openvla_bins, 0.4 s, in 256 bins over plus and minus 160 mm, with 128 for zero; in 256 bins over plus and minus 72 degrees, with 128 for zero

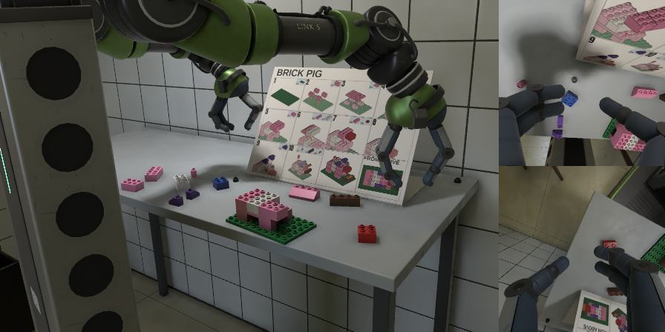R 268 17 753, 6 95 31, -99 1 16, 33, tips 0 -26 146, 12 24 147, -12 24 147. L -27 -89 1146, 16 95 26, 84 1 -54, 40, tips 0 29 129, 12 -28 131, -12 -28 130. Base. Camera 1138, -6 -95 -31

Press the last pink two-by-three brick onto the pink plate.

128 128 128 128 128 128 67 128 128 128 128 128 128 128 128 128 75 99 169 120 76 113 82 128 128 128 128 128 128 128 128 128 128 128 128
